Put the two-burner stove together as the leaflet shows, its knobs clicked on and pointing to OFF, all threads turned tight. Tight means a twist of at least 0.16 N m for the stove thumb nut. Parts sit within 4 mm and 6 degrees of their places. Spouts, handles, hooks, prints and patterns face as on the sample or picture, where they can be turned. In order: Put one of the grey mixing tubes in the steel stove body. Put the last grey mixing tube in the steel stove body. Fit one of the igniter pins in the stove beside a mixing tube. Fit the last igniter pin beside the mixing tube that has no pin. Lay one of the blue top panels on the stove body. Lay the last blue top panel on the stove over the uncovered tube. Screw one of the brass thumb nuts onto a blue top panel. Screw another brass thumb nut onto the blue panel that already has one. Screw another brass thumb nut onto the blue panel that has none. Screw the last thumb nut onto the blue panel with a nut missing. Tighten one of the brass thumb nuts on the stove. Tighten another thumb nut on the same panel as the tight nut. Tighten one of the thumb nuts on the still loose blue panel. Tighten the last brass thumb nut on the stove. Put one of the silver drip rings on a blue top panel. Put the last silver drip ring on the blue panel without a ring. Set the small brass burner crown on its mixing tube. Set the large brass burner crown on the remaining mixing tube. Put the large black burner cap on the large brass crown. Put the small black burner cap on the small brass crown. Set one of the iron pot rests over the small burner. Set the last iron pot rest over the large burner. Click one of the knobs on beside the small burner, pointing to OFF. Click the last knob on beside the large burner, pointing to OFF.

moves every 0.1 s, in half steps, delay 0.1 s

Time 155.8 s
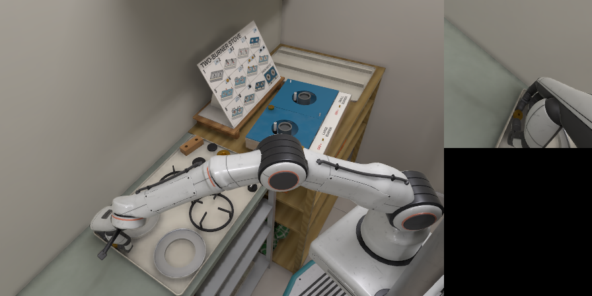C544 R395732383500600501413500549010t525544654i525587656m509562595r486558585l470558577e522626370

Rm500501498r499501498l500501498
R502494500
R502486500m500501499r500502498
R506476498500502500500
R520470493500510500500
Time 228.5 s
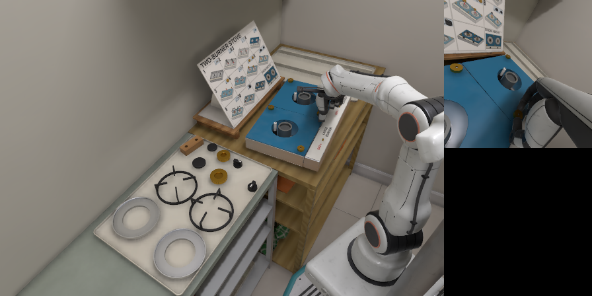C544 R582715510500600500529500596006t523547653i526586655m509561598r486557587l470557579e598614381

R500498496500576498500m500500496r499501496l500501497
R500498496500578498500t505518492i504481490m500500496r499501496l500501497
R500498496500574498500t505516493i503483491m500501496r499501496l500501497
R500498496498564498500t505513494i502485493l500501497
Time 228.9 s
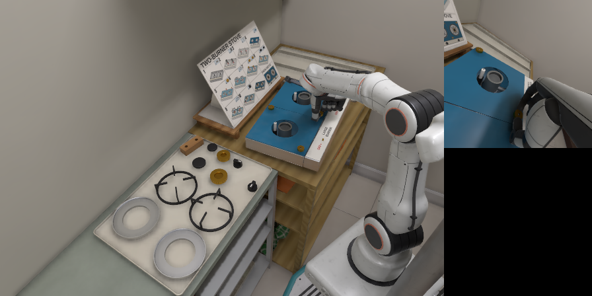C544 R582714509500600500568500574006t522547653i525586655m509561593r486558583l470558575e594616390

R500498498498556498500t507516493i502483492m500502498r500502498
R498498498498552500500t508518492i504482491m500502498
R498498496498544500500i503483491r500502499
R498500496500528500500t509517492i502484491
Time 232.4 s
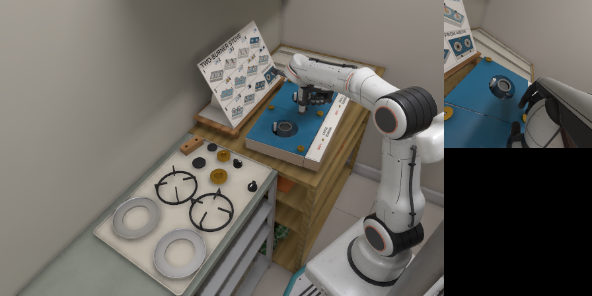C544 R570707513502600499563500577021t523537654i524596656m509562605r486557594l469556584e591616392

R459496513502430504500
R463498513502436504500
R467496512502440504500
R469498510502446504500
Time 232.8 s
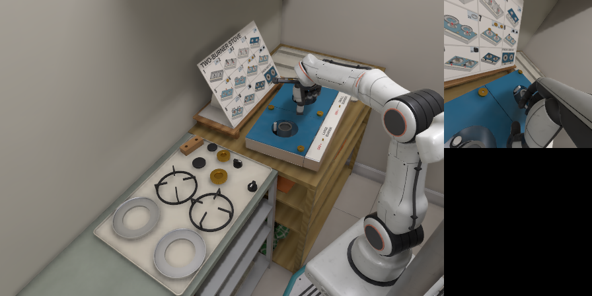C544 R560707516502600499514500599021t523537654i524596656m509562605r486557594l469556584e594615389

R471498510502450504500
R473498510502452504500
R473498510500452504500
R473500510500452502500
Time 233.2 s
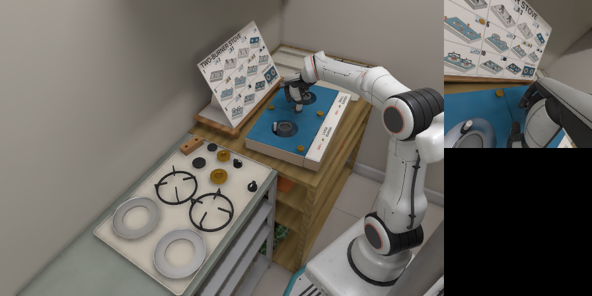C544 R553707518502600500475500597021t524537654i524596656m509562605r486557594l469556584e595616391

R471500510500450502500
R471500510500448504500
R469500512500444504500
R465502512498442504500
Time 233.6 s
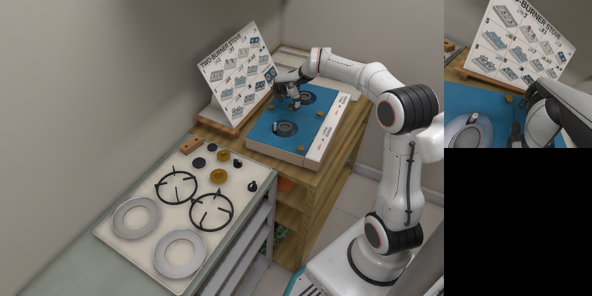C544 R547707521502600501440501580021t524537654i524596656m509562605r486557594l469556584e594618399

R461504513498436504500
R459506513498430502500
R461512513498432502500
R467518510498442502500
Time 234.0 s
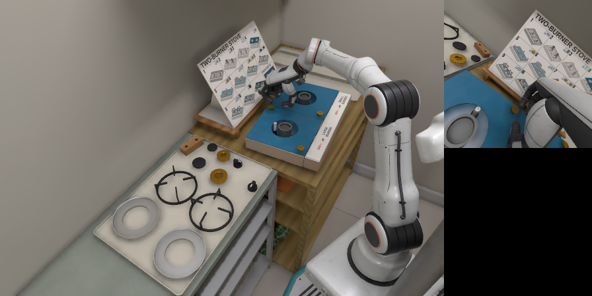C544 R540708523502600501413501549021t523537654i524596656m509562605r486557594l469556584e591625414

R480526505498468504500
R494528500498490504500
R500518498498498502500l501499501
hold
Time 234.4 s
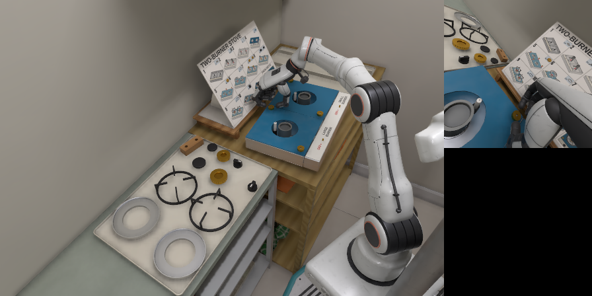C544 R534713525501600501401501516021t524537654i524596656m509562605r486557594l469556584e589633424

hold
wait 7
R502500498t501505500i501495500
R502502500502502500500t501511500i501489500
R502502500502504500500t500511500i501489500
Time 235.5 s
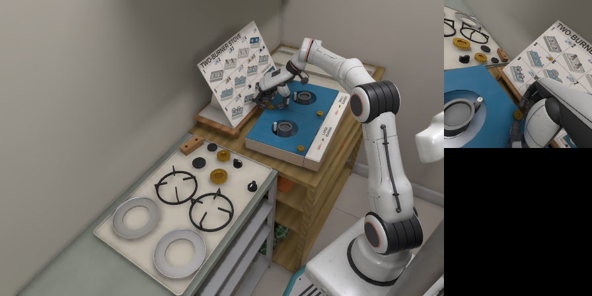C544 R534714525500600500401500516019t524538654i524595656m509562605r486557594l470555585e589633425

R500500498500506500500t500503498i500497498m500500499r500500499l500501499
R500498498500522500500t501509495i502491494m500500496r500500496l500500497
R502498498500540500500t503518491i504483490m500500495l501500496
R502496496502556500500t503519491i504483491m500500495r500500496l501501496
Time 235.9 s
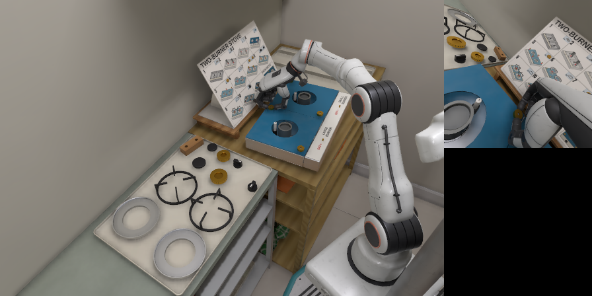C544 R534715525501600500403501525008t524546653i525587655m509562604r486557592l470556584e589631423

R502494496502564500500t503521491i503480491m500500495r500500496l501501496
R502494496502564500500m500500496r500500496l501501496
R502494496502556500500t504521491m500500496r500501496l500501497
R502496496502550500500m500500496r499501496l500501497
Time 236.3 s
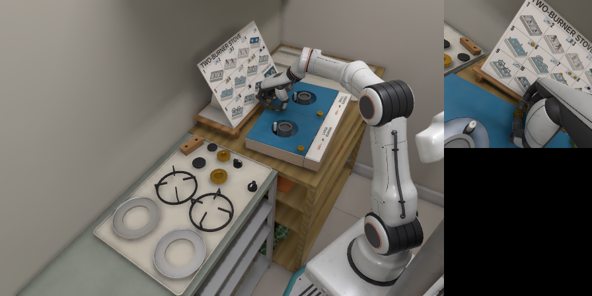C544 R534715525500600499423501564005t523547653i525586655m509562597r486557587l470556578e590624411

R502496498502548498500m500500496r499501496l500501497
R502496498502546498500t504519491i504482491m500500496r499501496l500501497
R500498496502546498500m500501497l500501497
R500498496502544498500t504518492i503483492m500502498r500502498l500501498
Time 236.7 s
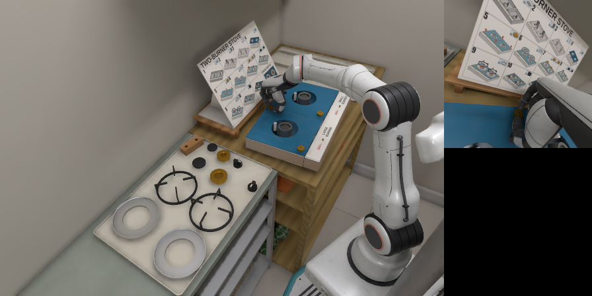C544 R535715525500600499452500588005t523547654i525586655m509562592r486558582l469558574e589621405

R500498498502544498500m500502498
R500498498502546498500r500502499
R500498496500550498500
R502498498500554498500
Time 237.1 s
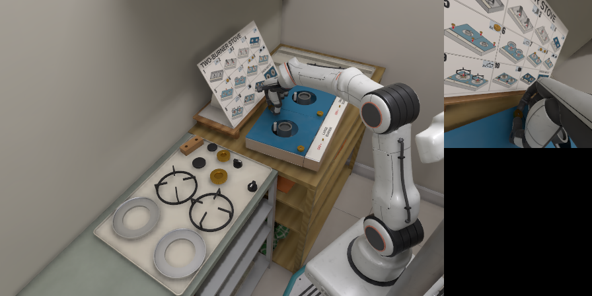C544 R534715525499600500480500598006t523548654i525586655m509564589r486560580l469559572e586620402

R502496498500544496500t505517492i503484492r499501499
R500496498502522496500
hold
Ri503485493
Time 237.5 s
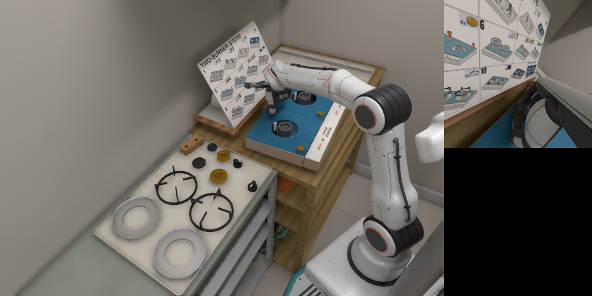C544 R534715524500600500514500599007t524547654i525586655m509564589r485561579l469559572e583621403

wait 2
R500496500t503513495i502488495
Rt501504498i500496498
R500496500500496500500t500499500i499500500
R502496500500490500500t500499500i500501500
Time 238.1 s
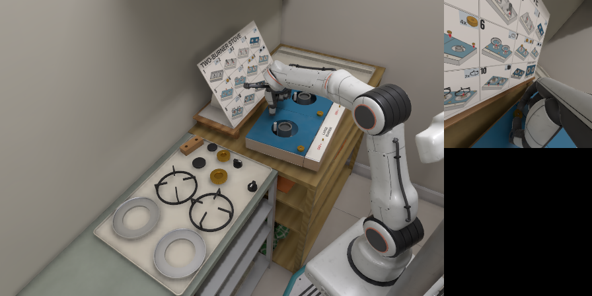C544 R534715524501600501514499599007t524547654i526586656m509564589r485561579l469559572e583621403

R502496500t500499500i500502500
Rt500499499i500502499
Rt500495499i499505499m500499503r500499502l500499502
Rt500494500i499505500m500499508
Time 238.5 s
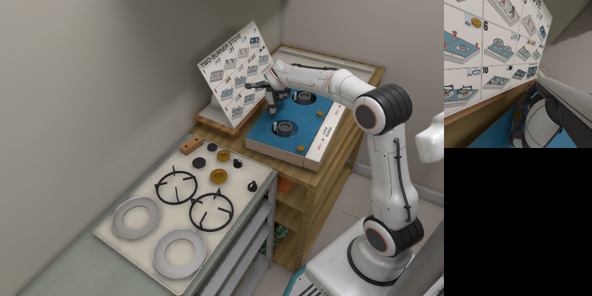C544 R534714524501600501510499600011t523544654i525589656m509564589r485561579l469559572e583621403

Rt501496501m500499508r500497508l501497507
Rt501503501i500500501m500499513r500497513l502497511
Rt501508501i501494501
R500500498i500496500
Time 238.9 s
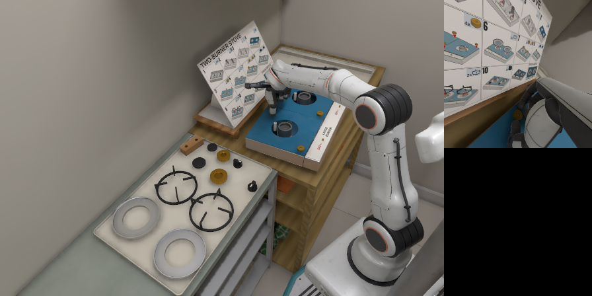C544 R534714524501600501510499600017t524540654i524593656m509562599r486557588l469556580e583621403

R500500498500502500500t500503500i500495500
R500500498500504500500t500497499i500498500
R502498498500516500500t501503497i501494497m500500498r500501498l500500498
R502498498500534500500t502513494i503486493m500500495r500500496l501500496
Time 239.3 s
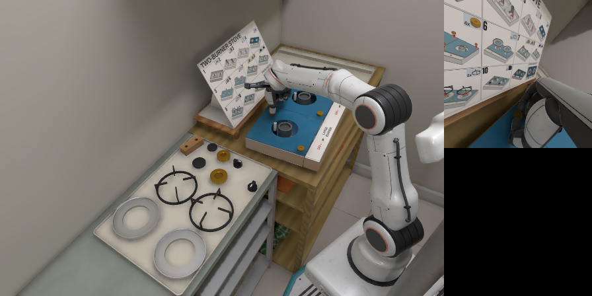C544 R534714524501600501511499599010t524544655i525588657m509562605r486557594l470555585e583621403

R500500498500554500500t502522490i504479488r500500496
R500498496500572500500t503520491m500500495r500500496l501501496
R500498496500582500500t503522490i504479489m500500496r500500496l501501496
R500498496500586498500m500500496r500501496
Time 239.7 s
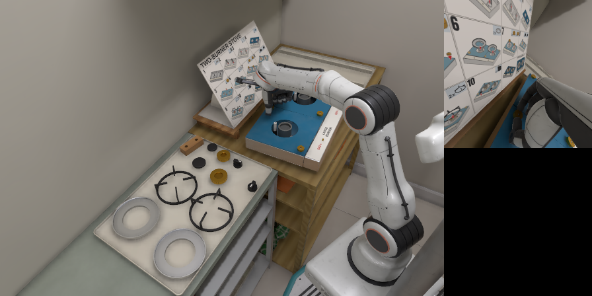C544 R534715524500600501548500588006t523547653i525585655m509562600r486557589l470556580e577625407

R500498496498580498500t504521491i504479490m500500496r500501496l500501497
R500498496498574498500t505520491i504480490m500500496r500501496l500501497
R500498496498566498500t506519492i504481491m500500496r500501496l500501497
R500498496498558498500t505518492i503483491m500500496r500501496l500501497
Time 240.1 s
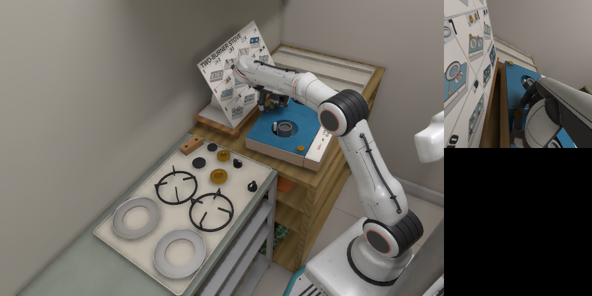C544 R534714524500600501589499545006t522547654i525585656m509562594r486558584l470557576e566637419

R500500498498552500500t506516493i501484492m500501497r500501497
R500500498498548500500t507514494i501486493m500502498r500502498l500501498
R500500496498532500500t507513494i502487493l500501499
R500500496500514500500t508513495i502488494m500501499r499502499
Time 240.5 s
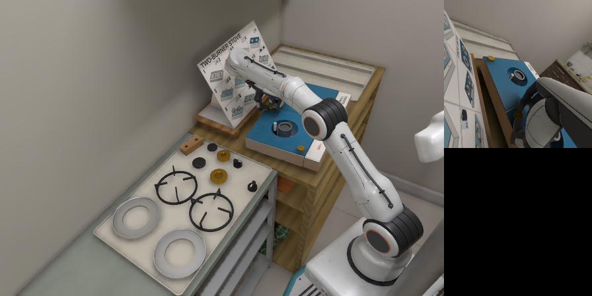C544 R534714524500600501599499511006t520547654i525585656m509563590r486559580l469558573e559651430

hold
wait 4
Rt505507497i501494497
Rt499500500i500499500
Rt500499500i500501500
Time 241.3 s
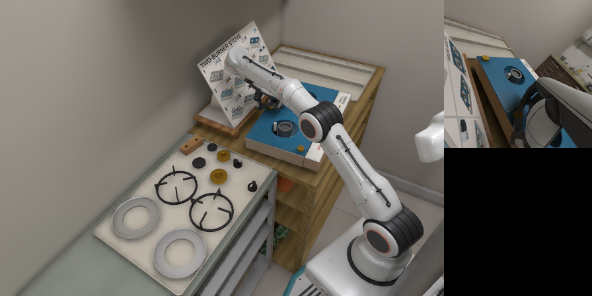C544 R534714524500600501600500501008t520546654i525586656m509564589r486561579l469559572e559654432

Rt501498500i500501500
Rt502498500i500502500
Rt501497500i499502500
Rt502491501i498509500m500498506r500500504l501498504
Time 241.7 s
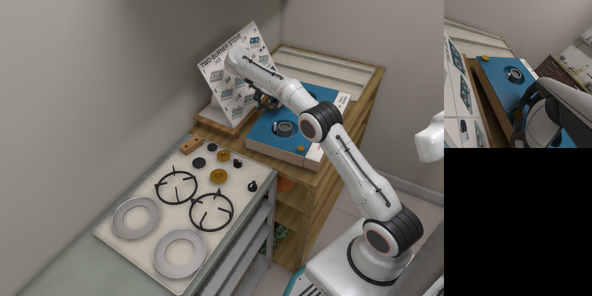C544 R534714524500600501600499501011t519544654i525588656m509564589r486561579l469559572e558654432

Rt502493501i498510500m500497510r500498505
Rt503496501i499507500m500497511r500497510l501497508
Ri500501500m499500509l500499505
Rm499501506r500500505l500500504
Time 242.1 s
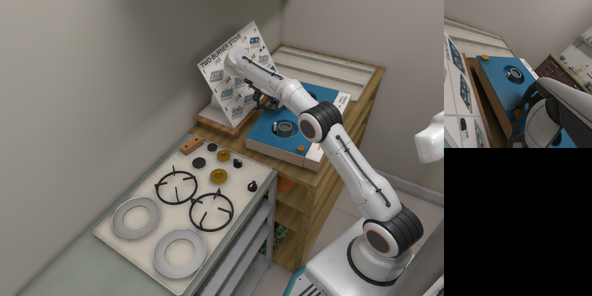C544 R534714524501600501600499501022t522536655i524598657m509561600r486558588l469556579e558654432

Rt501501500r500500503l501500502
R502490498i500499500m500500502r500500503l501500502
R502474498l501500502
R504468494500490500500r500500502l501500502
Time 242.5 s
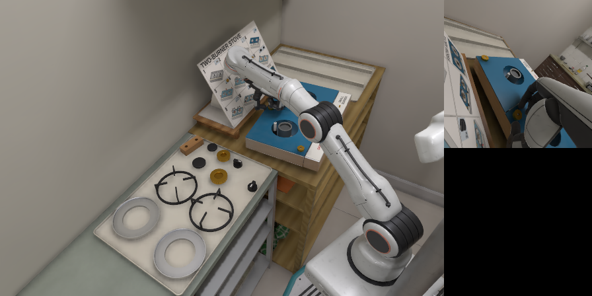C544 R534714523501600500600499501021t523537655i524597656m509562605r486558592l469556582e558654432

R509476485500474500500
R513482479500464500500l500499501
R512484475500458500500
R514490473500450500500
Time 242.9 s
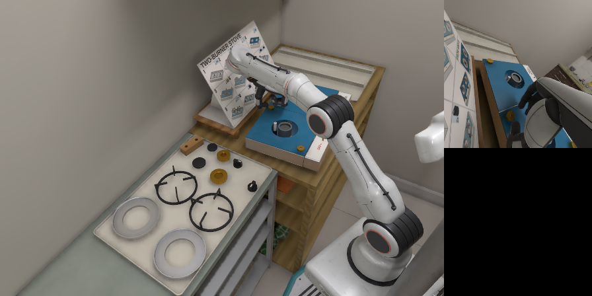C544 R535708521501600500598499521020t524537655i524596656m509561605r486558594l469555584e562644425

R516492469502444500500
R518494463502438502500
R519496461502430502500
R521496458502426500500
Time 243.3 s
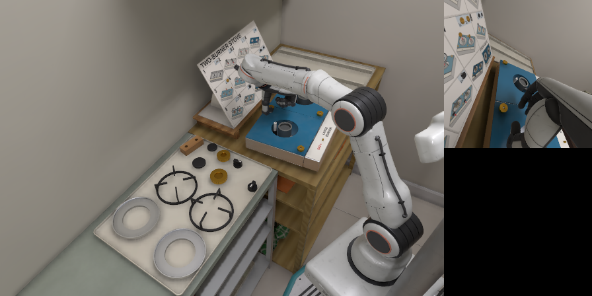C544 R538708514501600500579500562020t524537655i524596656m509561605r486558594l469555584e573627409

R521498458500426500500
R521498458500426502500
R521498460500428502500
R522498462502432502500
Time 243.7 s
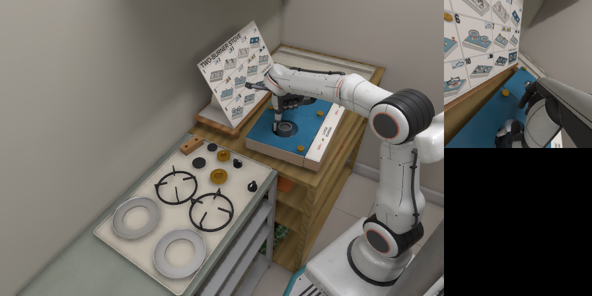C544 R543708505501600500533500594020t524537655i524596656m509561605r486558594l469555584e588616390

R518500467502440502500
R516500469500446502500
R512498473500452502500
R512498477500458502500
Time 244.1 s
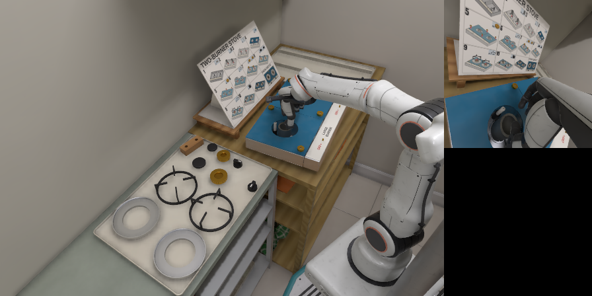C544 R546708499501600500493500600020t524537655i524596656m509561605r486558594l469555584e597613377

R513498479500460500500
R511500479500460500500
R509498479500462502500
R509500481498464502500
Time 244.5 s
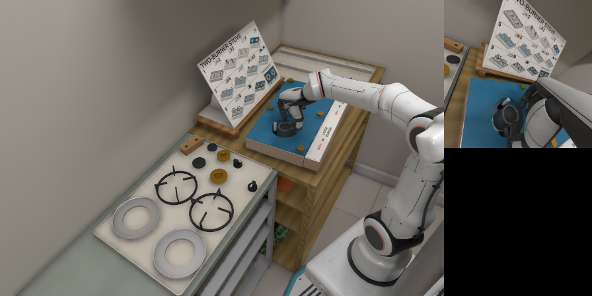C544 R548708494501600501462500593020t524537655i524596656m509561605r486558594l469555584e600613372

R509498481498464502500
R510500477498460502500
R510500473498454500500
R508500473498450500500
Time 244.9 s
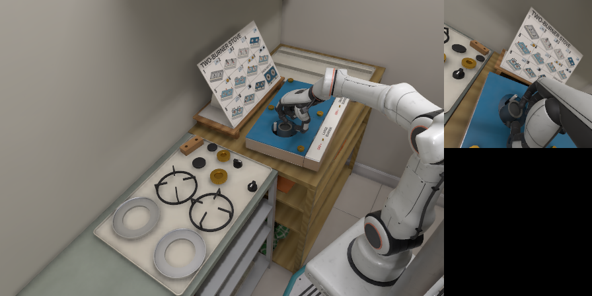C544 R550709488501600501434500575020t524537655i524596656m509561605r486558594l469555584e601613371

R508502469498446502500
R510502465498440502500
R510500463498434500500
R507502461498428500500
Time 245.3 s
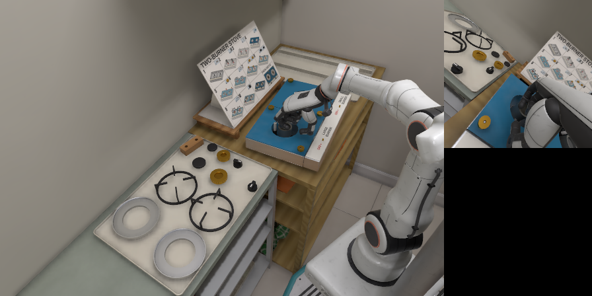C544 R552709481501600502409500541020t524537655i524596656m509561605r486558594l469555584e600613373

R507502457496426500500
R505504456496426500500
R505502458496426500500
R505502458496424498500
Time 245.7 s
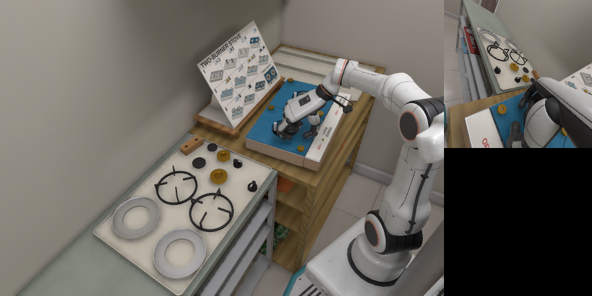C544 R553710472500600503401501486020t524537655i524596656m509561605r486558594l469555584e599614381

R505502460494430498500
R503502462494436498500
R502508472496450498500
R501520486496474498500
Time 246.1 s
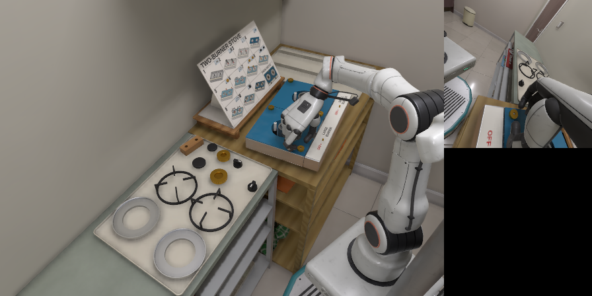C544 R554710463500600502420501440020t524537655i524596656m509561605r486558594l469555584e597615389

R502524496
hold
hold
hold
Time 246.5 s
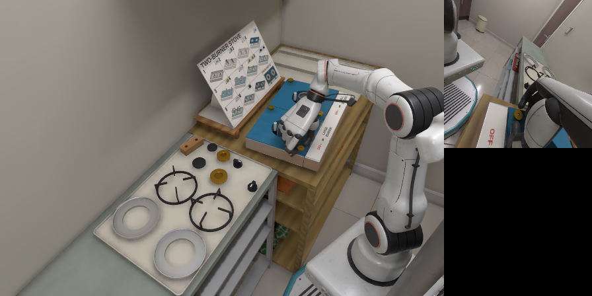C544 R554714462500600500424501435020t524537655i524596656m509561605r486558594l469555584e596616392

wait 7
R500502500t501505500i501494500
R500504500500502500500t501511500i502489500
R500502500500504500500t500502499i500498499
R500500500500506500500t501508496i501492496m500500497r500500497l501501498
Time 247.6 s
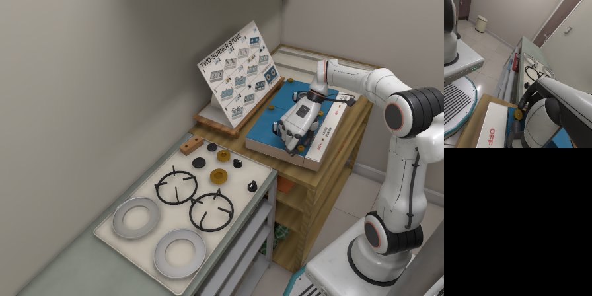C544 R554715462501600500424500435013t524542655i525591657m509561605r486558594l469555584e596616393

R502498500500522500500t500499498i500495498m500501500r500500499l501500500
R504498500500544500500t501508497i502487496m500500497r500500497l501501498
R504498500502566500500t502516493i504481491m500500495r500500496l501501496
R504498500502580500500t502519492i504479490
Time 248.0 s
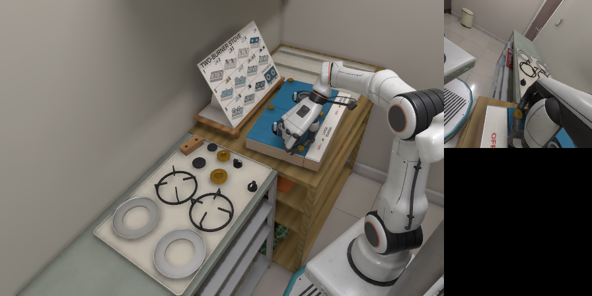C544 R554715463501600499413500450008t524545653i525587655m509562603r486557592l470556583e597615389

R506498498502588502500t503521491i504478489m500500496r500500496l501501497
R506498498504590502500t503521491m500500496r500501496l500501497
R506496498504582502500m500500496r500501496l500501497
R506498496504572502500i504479490m500500496r500501496l500501497
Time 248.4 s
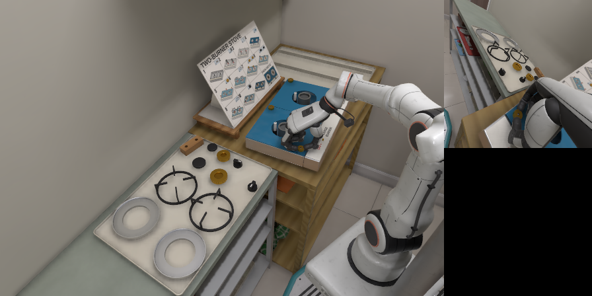C544 R554715463501600499401501512006t524546653i525584655m509562597r486558587l470557578e601613369

R504498496504564500500t502519492i504480490m500500496r500501496l500501497
R504498496504560500500t502517493i504481491m500501496r500501496l500501497
R504500496502554500500t502516493i503482491l500501497
R502500496502550500500t503514494i502483492m500502498r499502498
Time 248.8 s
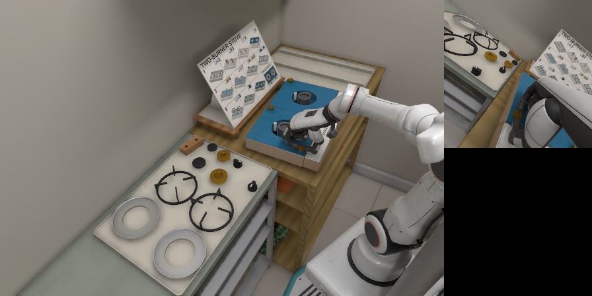C544 R555715463500600499419501559006t524546653i527585656m509562591r486559582l469559574e604615353

R502500496502544498500i502484492
R502500496502540498500t502513495m500501499r499502499
R502500496502536498500i502485493
R500500496502536500500
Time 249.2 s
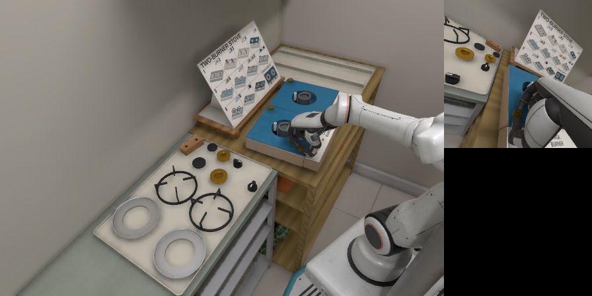C544 R555714463500600499441501581007t524546653i527585656m509564589r486561580l469559572e609617345

R500500496502536500500t502512495
R500500496502536498500i502486493
R500500496500536498500
R500500496500538498500t503511495
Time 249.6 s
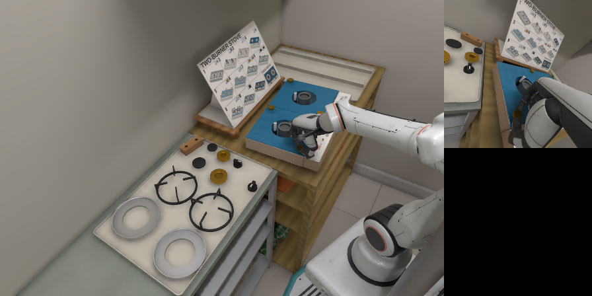C544 R555714462500600500466500594008t524546654i526585656m509564589r485561580l469559572e614618344

R500500496500544498500
R500500496500550498500
R500500496502552498500
R498500498502546498500
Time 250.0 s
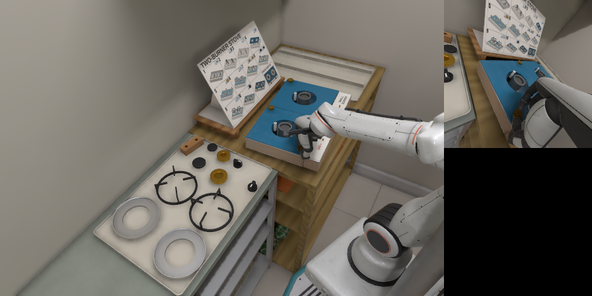C544 R555714462499600500501500600008t525546654i526585656m509564589r485561580l469559572e616617348

R498500498502524498500
R498498498500506498500
Rt502513495
hold
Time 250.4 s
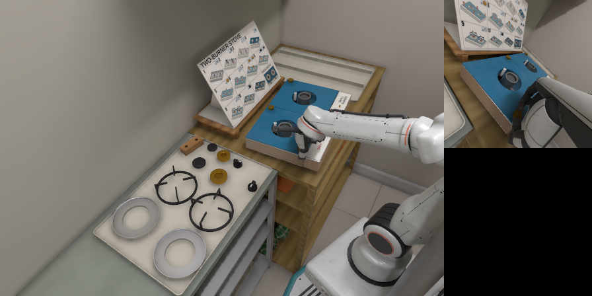C544 R555714462500600501522499598008t525545653i526585656m509564589r485561580l469559572e616616352

Rt502509497i502490495
Rt500502499i500497499
R498498498500494498500t500499500i500501500
R498496500500478498500t500498500i500501500
R500496500500462500500t501498500i500501500
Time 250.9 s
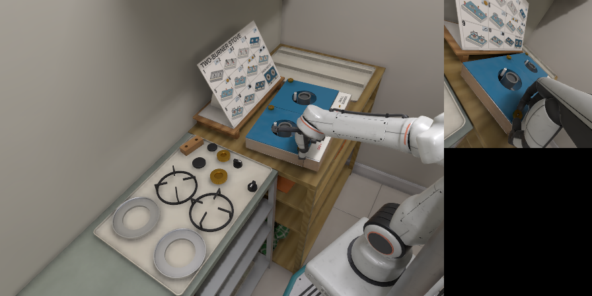C544 R555714462500600500522500598009t524545654i525586657m509564589r485561580l469559572e615616352

R500498500500456500500t501497500i500501500
R500500500500456500500t500495500i499507499m500499504r500499502l500499502
R500498502500458502500i499507499m500498509r500500505l501496504
R502496502502466502500t499498501m500497511r500498505l500499506
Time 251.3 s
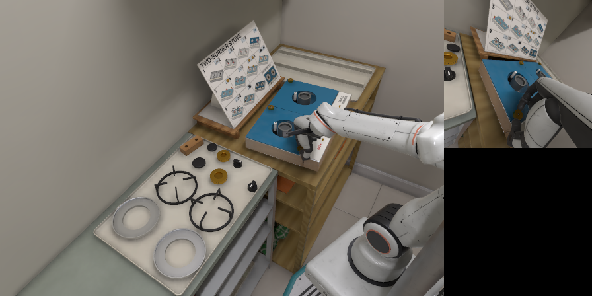C544 R555714462501600500494500600013t525542654i525589657m509564589r485561580l469559572e616617347

Ri500501500m500499510r500497509l501499504
R502500500500496502500m500500507l501499508
Rm500501504r500499507
Rr500500503l501499504
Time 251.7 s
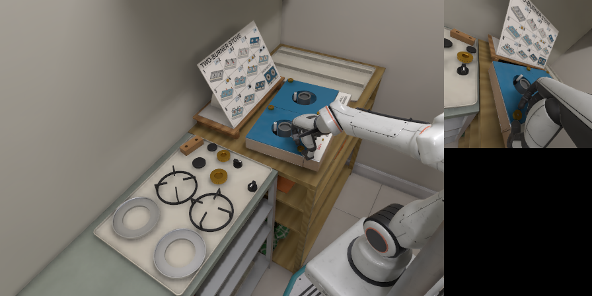C544 R555714462501600501474499597018t524539655i524595656m509561603r486557590l469556580e615618344

Rr500500502l501500502
hold
Rm500500501
R500500502
hold
R502500502
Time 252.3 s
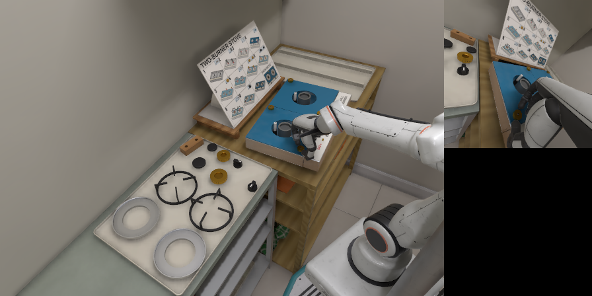C544 R555714462500600501474499597018t524539655i525595656m509562605r486557594l470555585e615618344

hold
hold
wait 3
R500500500500502500500t500505500i500495501
Rt501510500i501489501
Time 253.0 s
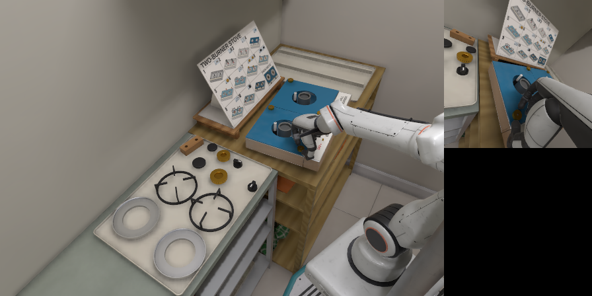C544 R555714462500600501474500597018t524539655i525595656m509562606r486557594l470555585e615618344

R500502500500502500500t501505498i501495498m500500498r500500499l500500499
R500500500500506500500t502512495i502490494m500500496r500500496l500500497
R500500500500520500500t502519491i503484490m500499495l501500496
R500498500500536500500t502521490i503482490m500500495r500500496l501501496
